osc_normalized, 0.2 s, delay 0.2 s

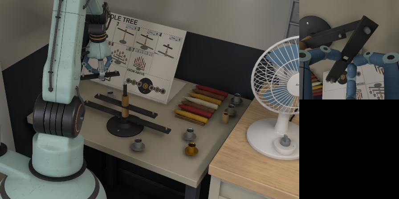R 371 144 163, 1 0 -100, 72 69 1, 20, tips 0 -24 133, 10 11 129, -8 11 129. Base. Camera -848 -716 1039, 74 39 -55, 48 -88 2

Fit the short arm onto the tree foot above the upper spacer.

[-0.019, -0.157, 0.096, -0.008, -0.007, -0.233, 0.93, 0.000, 0.000, 0.000, 0.000, 0.000, 0.000, 0.000, 0.000, 0.000, 0.000, 0.000, 0.000]
